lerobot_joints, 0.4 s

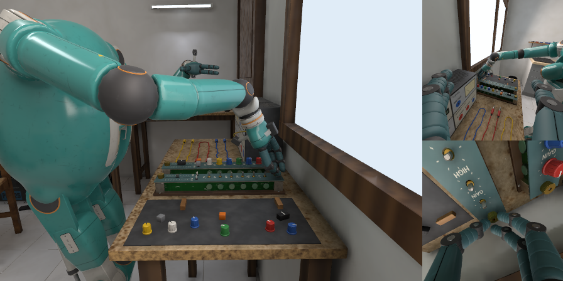R joints 65 44 -59 89 -130 70 171, 597 -154 63, 47 7 -88, 34 90 25, 5, tips 0 -12 145, 12 15 147, -12 3 145. L joints 19 38 37 111 -60 91 -128, 368 293 339, 29 -96 -7, -96 -29 4, 126, tips 0 75 145, 12 -74 147, -12 -74 147. Torso joints 486. Base. Camera 425 -809 314, -1 97 -25, 100 1 -2
{"right_j1.pos": 65.1, "right_j2.pos": 44.5, "right_j3.pos": -59.0, "right_j4.pos": 88.6, "right_j5.pos": -129.6, "right_j6.pos": 69.7, "right_j7.pos": 171.4, "right_grip.pos": 4, "right_thumb_x.pos": 0.0, "right_thumb_y.pos": -12.3, "right_thumb_z.pos": 145.4, "right_index_x.pos": 11.5, "right_index_y.pos": 15.4, "right_index_z.pos": 146.7, "right_middle_x.pos": -11.5, "right_middle_y.pos": 3.4, "right_middle_z.pos": 145.5, "left_j1.pos": 19.0, "left_j2.pos": 38.2, "left_j3.pos": 36.9, "left_j4.pos": 110.8, "left_j5.pos": -59.8, "left_j6.pos": 91.4, "left_j7.pos": -128.1, "left_grip.pos": 100, "left_thumb_x.pos": 0.0, "left_thumb_y.pos": 75.2, "left_thumb_z.pos": 145.4, "left_index_x.pos": 11.5, "left_index_y.pos": -74.1, "left_index_z.pos": 146.5, "left_middle_x.pos": -11.5, "left_middle_y.pos": -74.1, "left_middle_z.pos": 146.5, "t1.pos": 486.0, "forward.pos": 0.0, "left.pos": 0.0, "turn_left.pos": 0.0}

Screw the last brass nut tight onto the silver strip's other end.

{"right_j1.pos": 64.4, "right_j2.pos": 44.0, "right_j3.pos": -57.4, "right_j4.pos": 88.6, "right_j5.pos": -130.3, "right_j6.pos": 70.9, "right_j7.pos": 171.1, "right_grip.pos": 12, "right_thumb_x.pos": 0.0, "right_thumb_y.pos": -18.2, "right_thumb_z.pos": 145.5, "right_index_x.pos": 11.5, "right_index_y.pos": 20.9, "right_index_z.pos": 146.8, "right_middle_x.pos": -11.5, "right_middle_y.pos": 9.2, "right_middle_z.pos": 145.4, "left_j1.pos": 19.1, "left_j2.pos": 38.2, "left_j3.pos": 37.0, "left_j4.pos": 110.9, "left_j5.pos": -59.7, "left_j6.pos": 91.3, "left_j7.pos": -128.0, "left_grip.pos": 100, "left_thumb_x.pos": 0.0, "left_thumb_y.pos": 75.2, "left_thumb_z.pos": 145.4, "left_index_x.pos": 11.5, "left_index_y.pos": -74.1, "left_index_z.pos": 146.5, "left_middle_x.pos": -11.5, "left_middle_y.pos": -74.1, "left_middle_z.pos": 146.5, "t1.pos": 485.4, "forward.pos": 0.0, "left.pos": 0.0, "turn_left.pos": 0.0}
